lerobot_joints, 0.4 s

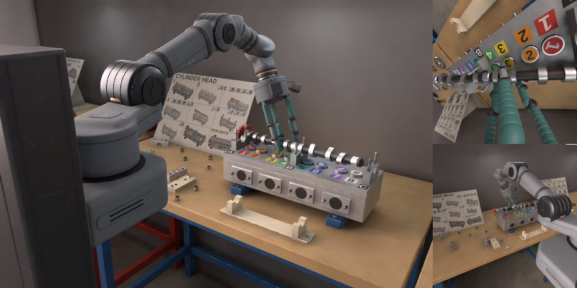R joints -24 24 64 50 -52 90 150, 667 -60 967, -13 -42 -90, -24 89 -38, 46. Torso joints 821. Base. Camera -318 -538 1359, 75 56 -34, 60 -80 0
{"j1.pos": -23.9, "j2.pos": 23.8, "j3.pos": 63.9, "j4.pos": 49.9, "j5.pos": -52.4, "j6.pos": 90.3, "j7.pos": 149.6, "grip.pos": 36, "t1.pos": 821.4, "forward.pos": 0.0, "left.pos": 0.0, "turn_left.pos": 0.0}

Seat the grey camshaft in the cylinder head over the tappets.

{"j1.pos": -23.3, "j2.pos": 23.0, "j3.pos": 64.4, "j4.pos": 48.9, "j5.pos": -52.6, "j6.pos": 91.1, "j7.pos": 149.2, "grip.pos": 36, "t1.pos": 821.4, "forward.pos": 0.0, "left.pos": 0.2, "turn_left.pos": 0.0}
